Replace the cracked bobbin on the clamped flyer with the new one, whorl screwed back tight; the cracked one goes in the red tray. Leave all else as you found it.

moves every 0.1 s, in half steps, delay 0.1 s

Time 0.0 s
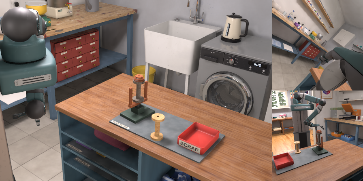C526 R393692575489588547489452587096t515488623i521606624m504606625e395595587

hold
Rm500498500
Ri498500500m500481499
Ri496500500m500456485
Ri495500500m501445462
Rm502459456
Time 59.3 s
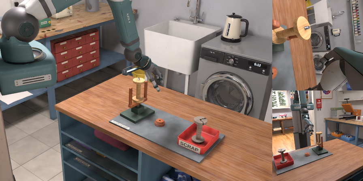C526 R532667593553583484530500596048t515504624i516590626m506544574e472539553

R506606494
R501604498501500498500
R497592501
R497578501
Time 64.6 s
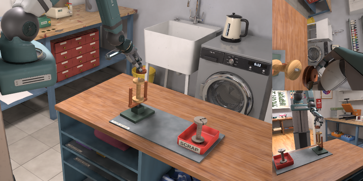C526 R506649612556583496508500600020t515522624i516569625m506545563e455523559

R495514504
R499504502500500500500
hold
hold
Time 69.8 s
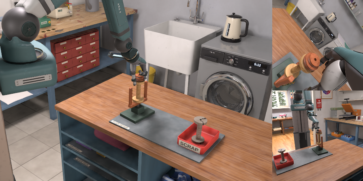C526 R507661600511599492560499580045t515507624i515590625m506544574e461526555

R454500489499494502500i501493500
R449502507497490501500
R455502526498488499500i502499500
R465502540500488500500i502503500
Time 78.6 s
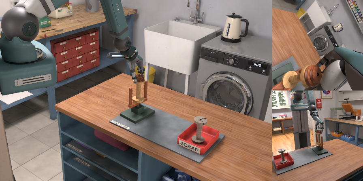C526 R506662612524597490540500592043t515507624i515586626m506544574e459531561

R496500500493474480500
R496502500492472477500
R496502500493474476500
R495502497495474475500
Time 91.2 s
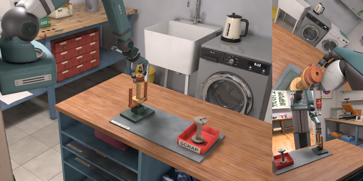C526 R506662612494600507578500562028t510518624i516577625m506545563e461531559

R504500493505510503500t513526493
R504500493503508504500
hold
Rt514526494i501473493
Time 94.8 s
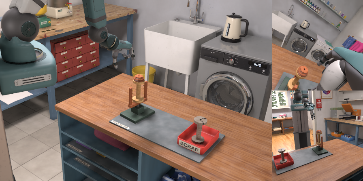C526 R489634593510596527580476555052t515501624i515592625m506543574e447506544

hold
hold
hold
hold
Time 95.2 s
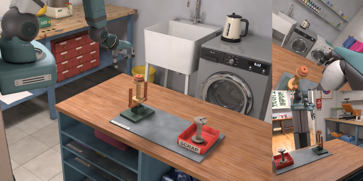C526 R489634593509596527580476555052t515501624i515592625m506543574e448506544

hold
hold
hold
hold
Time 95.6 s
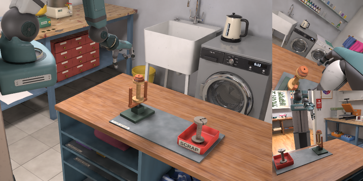C526 R489634593509596527580476555052t515501624i515592625m506543574e448506544

done
